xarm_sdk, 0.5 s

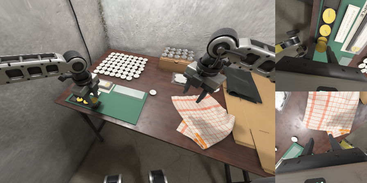R 378 -252 889, 0 0 -100, -85 -52 0, 50. L 458 168 808, 0 0 -100, 91 -42 0, 36. Base. Head -6 49. Camera 118 -8 1233, 66 -7 -75, -10 -100 0
right.set_servo_cartesian([378.1, -252.0, 888.9, 179.9, 0.2, -58.4])
right.set_gripper_position(389)
left.set_servo_cartesian([458.0, 168.3, 808.1, 180.0, 0.2, 65.0])
left.set_gripper_position(277)
base.move(0.0, 0.0, 0.0)
head.move(-5.7, 48.8)

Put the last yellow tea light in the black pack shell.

right.set_servo_cartesian([378.2, -251.7, 889.3, 179.9, 0.2, -58.4])
left.set_servo_cartesian([509.3, 271.8, 808.2, 180.0, 0.1, 64.9])
left.set_gripper_position(249)
base.move(-0.2, 0.0, 0.0)
